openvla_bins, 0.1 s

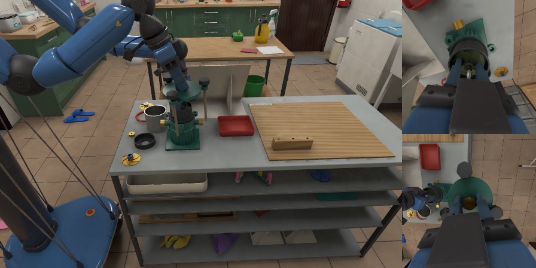R -56 -145 696, 39 68 62, 24 58 -78, 36. L -83 -119 1004, 1 80 59, -47 53 -71, 36. Base. Camera 682, -1 -80 -59

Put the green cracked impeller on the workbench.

128 128 128 128 128 128 0 128 128 128 128 128 128 0 128 128 128
